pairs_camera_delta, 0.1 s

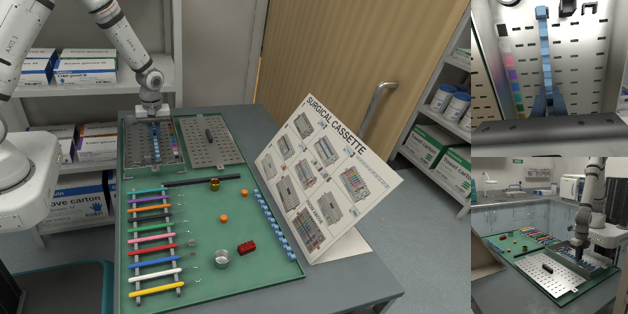R -293 -74 1068, -9 80 60, -95 11 -29, 11. Base. Camera 640, 10 -79 -60

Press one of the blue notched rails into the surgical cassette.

position x=+0 y=+2 z=+2 grip=-11 | base forward=+0 left=+0 turn_left=+0.0
